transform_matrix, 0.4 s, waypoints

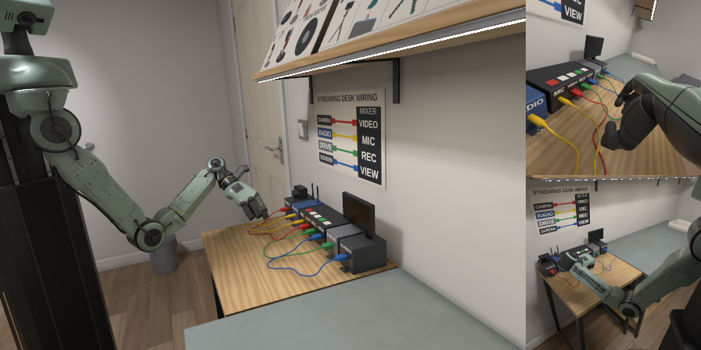R 434 432 80, 39 13 -91, 74 -64 23, 23, tips 22 27 129, 22 85 130, 8 53 90, -13 49 79. Base. Camera 939 -498 504, -45 86 -24, 89 44 -10
matrix: 0.552 0.736 0.392 0.434 0.761 -0.637 0.125 0.432 0.342 0.229 -0.911 0.080; gripper: 0.023; thumb: 0.022 0.027 0.129; index: 0.022 0.085 0.130; middle: 0.008 0.053 0.090; ring: -0.013 0.049 0.079
base: 0.000 0.000 0.000

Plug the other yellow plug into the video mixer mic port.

done
